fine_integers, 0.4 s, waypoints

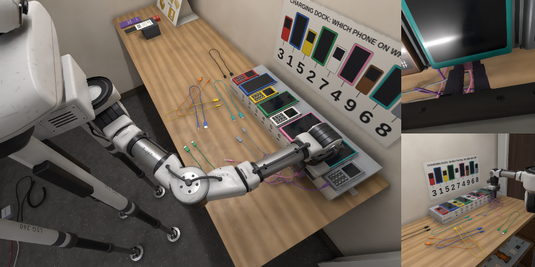R 738 -380 36, 0 0 -100, 0 -100 0, 15. Base. Camera 383 -518 737, 15 55 -82, 89 -44 -13
73827,-38020,3597,31388,-62,69,1483,0,0,0

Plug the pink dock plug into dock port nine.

75546,-38039,3540,31379,-63,73,0,-21,5,-3
